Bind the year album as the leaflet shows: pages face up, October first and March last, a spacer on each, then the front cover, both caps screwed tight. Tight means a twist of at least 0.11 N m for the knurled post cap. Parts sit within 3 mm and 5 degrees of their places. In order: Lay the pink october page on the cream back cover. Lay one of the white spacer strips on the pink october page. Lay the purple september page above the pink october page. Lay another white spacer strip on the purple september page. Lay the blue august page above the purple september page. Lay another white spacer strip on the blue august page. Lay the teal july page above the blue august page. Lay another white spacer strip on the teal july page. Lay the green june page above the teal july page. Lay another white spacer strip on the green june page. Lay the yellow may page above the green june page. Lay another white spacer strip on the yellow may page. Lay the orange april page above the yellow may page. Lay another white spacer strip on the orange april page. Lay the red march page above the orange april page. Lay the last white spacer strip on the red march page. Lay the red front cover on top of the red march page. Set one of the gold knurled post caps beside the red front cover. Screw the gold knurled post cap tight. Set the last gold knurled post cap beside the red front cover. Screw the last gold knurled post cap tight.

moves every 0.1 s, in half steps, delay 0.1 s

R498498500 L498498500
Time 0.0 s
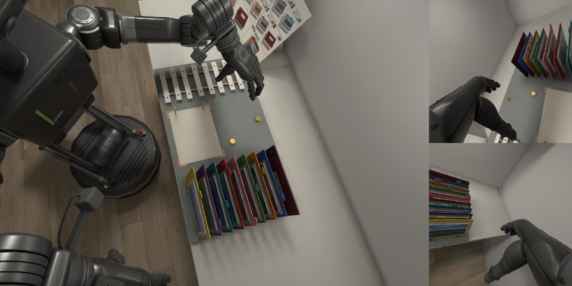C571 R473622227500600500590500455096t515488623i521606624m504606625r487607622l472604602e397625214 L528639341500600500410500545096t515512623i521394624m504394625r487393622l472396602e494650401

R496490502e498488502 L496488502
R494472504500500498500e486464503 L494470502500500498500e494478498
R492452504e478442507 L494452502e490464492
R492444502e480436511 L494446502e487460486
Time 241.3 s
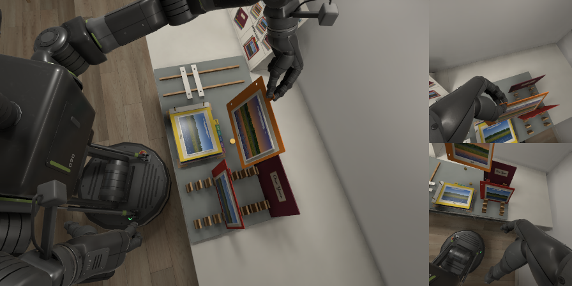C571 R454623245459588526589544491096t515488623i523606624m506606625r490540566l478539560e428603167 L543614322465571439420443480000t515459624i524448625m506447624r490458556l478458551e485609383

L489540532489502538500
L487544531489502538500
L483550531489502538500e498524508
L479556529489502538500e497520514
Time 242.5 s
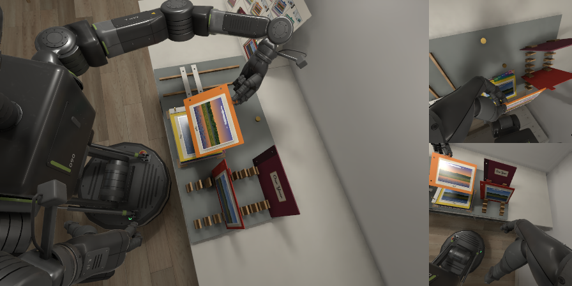C571 R454623245460588526589544491096t515488623i523606624m506606625r490540566l478539560e428603167 L526653337428508431489401501000t515460624i524448625m506447624r490458556l478458551e482634393

L453592516491502534500
L458578514491502528500
L470558511493500520500
L480538507497500514500e492516502
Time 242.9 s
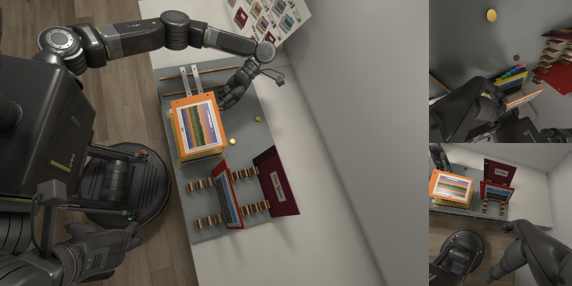C571 R454623245460588526589544491096t515488623i523606624m506606625r490540566l478539560e428603167 L518669340428488431509401507000t515460624i524448625m506447624r490458556l478458551e479646395

L490516502
hold
hold
hold
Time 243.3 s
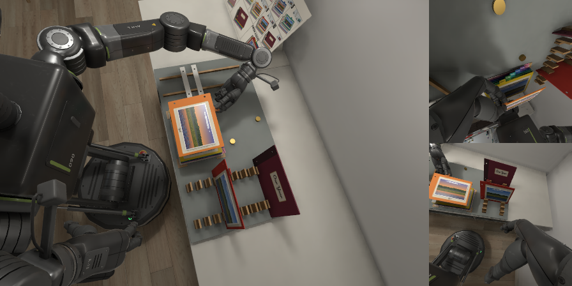C571 R454623245459588526589544491096t515488623i523606624m506606625r490540566l478539560e428603167 L517671341429486431512401507000t515460624i524448625m506447624r490458556l478458551e478646395

L498496500t503483493m500505498r500499500
hold
L498498500498500500500
L498502500494500502500
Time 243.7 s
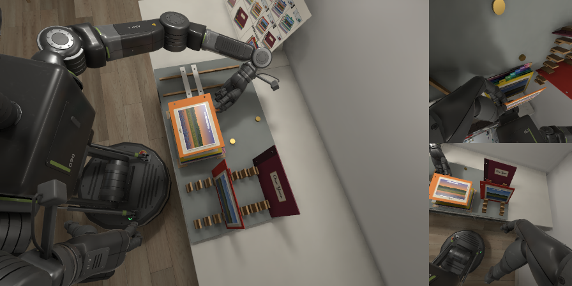C571 R454623245459588526589544491096t515488623i523606624m506606625r490540566l478539560e428603167 L517671341429486431512401508000t515460624i524448625m507446624r490457556l478458551e478646395

L496506500492498502500
L496510500492498502500
L498512500492498502500
L498514500492498502500
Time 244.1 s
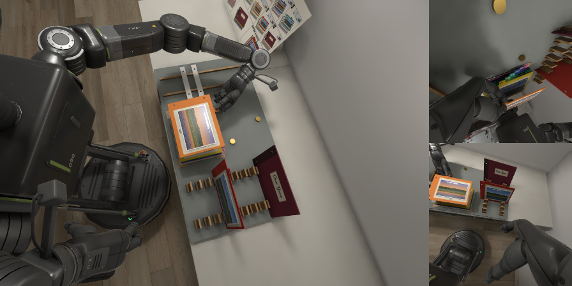C571 R454623245459588526589544491096t515488623i523606624m506606625r490540566l478539560e428603167 L517673341430481432514402513000t515460624i524448625m507446624r490457556l478458551e478649395

L498512500
L498508500
L498504500
hold
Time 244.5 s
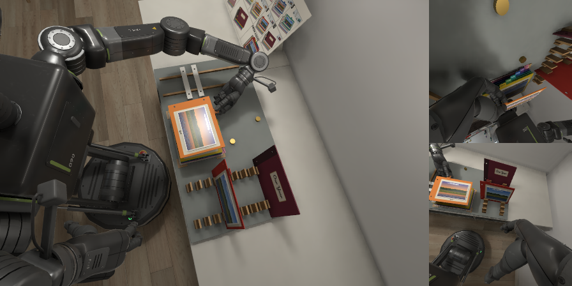C571 R454623245459588526589544491096t515488623i523606624m506606625r490540566l478539560e428603167 L517676341430479431514402515000t515460624i524448625m507446624r490457556l478458551e478650394

hold
hold
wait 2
L498496498
hold
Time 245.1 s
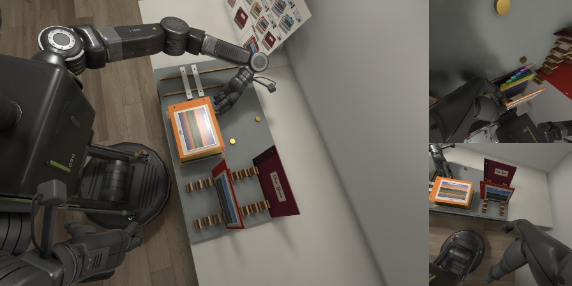C571 R454623245459588526589544491096t515488623i523606624m506606625r490540566l478539560e428603167 L517676341430479431514402515000t515460624i524448625m507446624r490457556l478458551e478650394

hold
hold
hold
L498500500
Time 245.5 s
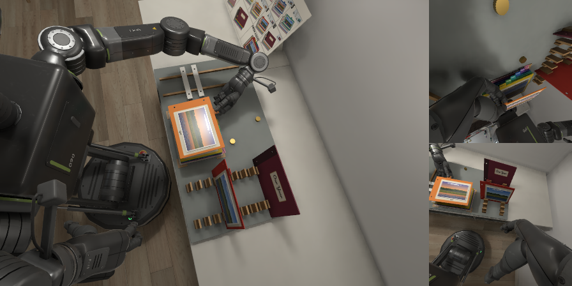C571 R454623245459588526589544491096t515488623i523606624m506606625r490540566l478539560e428603167 L517676340430479431514402515000t515460624i524448625m507446624r490457556l478458551e478650394

hold
L498502500500502500500
L500502500
L500504500t504483493m499506497
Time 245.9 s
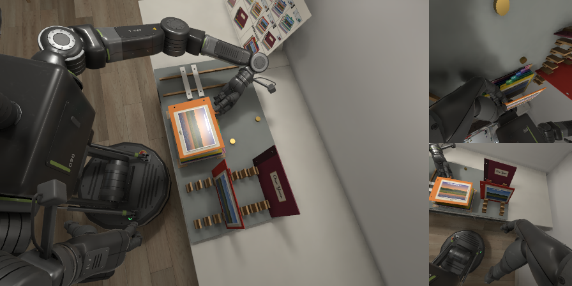C571 R454623245459588526589544491096t515488623i523606624m506606625r490540566l478539560e428603167 L517676340430479432514402515000t515460624i524448625m507446624r490457556l478458551e478650393

L498504500
L498506500
L498508500
L498510500
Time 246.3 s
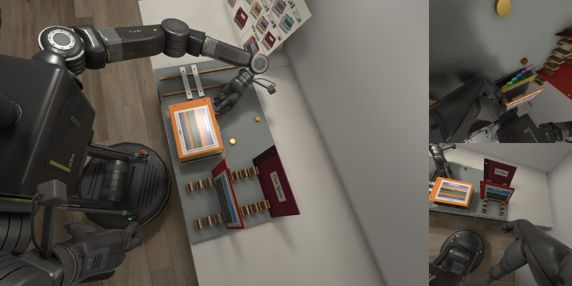C571 R454623245459588526589544491096t515488623i523606624m506606625r490540566l478539560e428603167 L517678340430479432514402515000t516460624i524448625m506447624r490457556l478458551e478651393

L498510500
L498508500
L498506500
L498504500
